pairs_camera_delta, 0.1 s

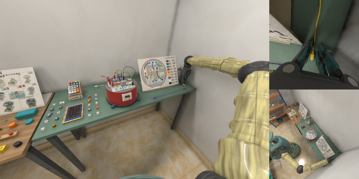R 507 -76 958, 1 84 55, 97 -15 21, 21. Base. Head -18 34. Camera 495, 0 -83 -56

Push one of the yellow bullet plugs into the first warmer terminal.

position x=-1 y=+1 z=+2 rotation rx=+0.1 ry=+0.0 rz=-0.1 | base forward=+0 left=+0 turn_left=+0.0
